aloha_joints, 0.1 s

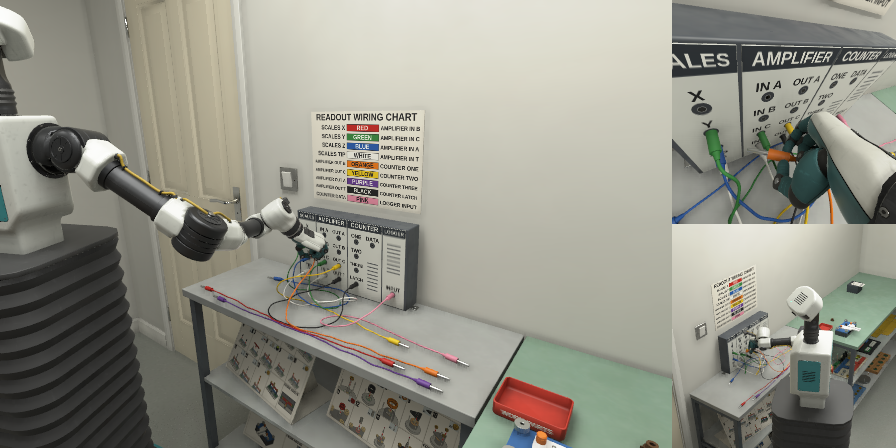R joints -10 58 93 22 -56 94, 426 -595 124, 33 14 -93, 33 -94 -2, 2, tips 17 34 106, 18 58 107, 7 45 63, -10 43 56, -22 42 51. Torso joints 420. Base. Camera -756 -966 595, 93 23 -28, 23 -97 -2
[-0.177, 1.008, 1.620, 0.388, -0.979, 1.636, 0.02, 0.017, 0.034, 0.106, 0.018, 0.058, 0.107, 0.007, 0.045, 0.063, -0.010, 0.043, 0.056, -0.022, 0.042, 0.051, 0.420, 0.000, 0.000, 0.000]

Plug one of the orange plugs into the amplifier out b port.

[-0.231, 1.056, 1.667, 0.293, -1.112, 1.971, 0.00, 0.018, 0.044, 0.102, 0.019, 0.051, 0.104, 0.007, 0.045, 0.063, -0.011, 0.043, 0.056, -0.021, 0.041, 0.052, 0.421, 0.000, 0.000, 0.000]
